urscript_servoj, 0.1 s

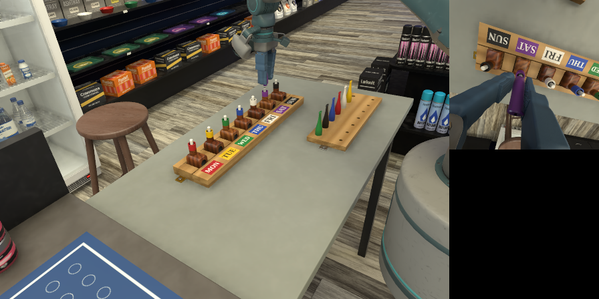R joints 7 54 65 2 61 -24, 724 -79 127, -1 3 -100, -28 96 3, 20. Torso joints 248. Base. Camera -75 642 559, 69 -47 -55, -60 -80 -8
servoj([0.1223, 0.9470, 1.1415, 0.0309, 1.0642, -0.4254])
rq_move(199)
set_torso([0.248])
set_base([0.000, 0.000, 0.0000])

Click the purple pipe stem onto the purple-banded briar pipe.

servoj([0.1173, 0.9477, 1.1440, 0.0216, 1.0598, -0.4158])
rq_move(254)
set_base([0.000, 0.000, 0.0001])
